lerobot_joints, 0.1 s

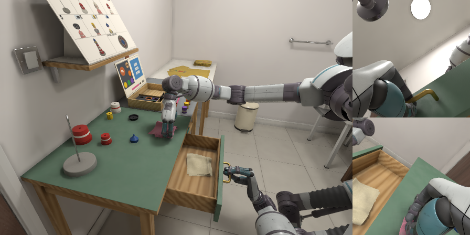R joints 100 32 -54 82 93 -83 -48, 813 -77 820, -1 0 -100, -1 100 0, 0, tips 22 51 150, 30 69 153, 6 70 153. L joints 60 33 -93 109 -113 -99 103, 507 10 719, 98 1 18, 18 -1 -98, 0, tips 20 -52 153, 26 -64 154, 6 -59 153. Torso joints 284. Base. Camera 611 691 1359, 19 -85 -49, -97 -24 3
{"right_j1.pos": 100.4, "right_j2.pos": 31.8, "right_j3.pos": -54.2, "right_j4.pos": 82.1, "right_j5.pos": 92.9, "right_j6.pos": -82.8, "right_j7.pos": -48.3, "right_grip.pos": 0, "right_thumb_x.pos": 22.4, "right_thumb_y.pos": 51.0, "right_thumb_z.pos": 150.5, "right_index_x.pos": 29.9, "right_index_y.pos": 68.9, "right_index_z.pos": 152.7, "right_middle_x.pos": 5.8, "right_middle_y.pos": 70.1, "right_middle_z.pos": 152.9, "left_j1.pos": 60.3, "left_j2.pos": 33.4, "left_j3.pos": -92.9, "left_j4.pos": 108.6, "left_j5.pos": -113.1, "left_j6.pos": -99.0, "left_j7.pos": 102.7, "left_grip.pos": 0, "left_thumb_x.pos": 20.0, "left_thumb_y.pos": -51.5, "left_thumb_z.pos": 152.6, "left_index_x.pos": 25.5, "left_index_y.pos": -64.4, "left_index_z.pos": 154.4, "left_middle_x.pos": 5.8, "left_middle_y.pos": -59.0, "left_middle_z.pos": 152.7, "t1.pos": 284.4, "forward.pos": 0.0, "left.pos": 0.0, "turn_left.pos": 0.0}

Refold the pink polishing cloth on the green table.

{"right_j1.pos": 100.6, "right_j2.pos": 31.9, "right_j3.pos": -54.2, "right_j4.pos": 82.2, "right_j5.pos": 92.8, "right_j6.pos": -83.1, "right_j7.pos": -48.1, "right_grip.pos": 0, "right_thumb_x.pos": 22.5, "right_thumb_y.pos": 54.0, "right_thumb_z.pos": 149.5, "right_index_x.pos": 29.8, "right_index_y.pos": 66.3, "right_index_z.pos": 151.9, "right_middle_x.pos": 5.8, "right_middle_y.pos": 70.0, "right_middle_z.pos": 152.8, "left_j1.pos": 60.3, "left_j2.pos": 33.5, "left_j3.pos": -93.0, "left_j4.pos": 108.7, "left_j5.pos": -113.2, "left_j6.pos": -99.0, "left_j7.pos": 102.6, "left_grip.pos": 0, "left_thumb_x.pos": 24.1, "left_thumb_y.pos": -77.0, "left_thumb_z.pos": 141.8, "left_index_x.pos": 28.5, "left_index_y.pos": -46.1, "left_index_z.pos": 146.8, "left_middle_x.pos": 6.3, "left_middle_y.pos": -53.4, "left_middle_z.pos": 149.3, "t1.pos": 284.3, "forward.pos": 0.0, "left.pos": 0.0, "turn_left.pos": 0.0}
